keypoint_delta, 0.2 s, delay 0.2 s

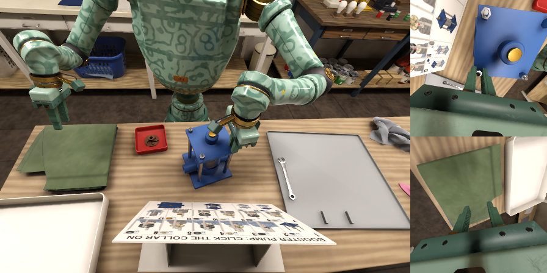R -413 488 387, -7 94 -33, 11 -33 -94, 38. L 123 469 311, 0 100 0, -25 0 97, 12. Base. Camera 660, 6 81 59, 100 -8 0

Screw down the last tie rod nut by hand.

R500500500 L500501500496501514504501485 B500500500
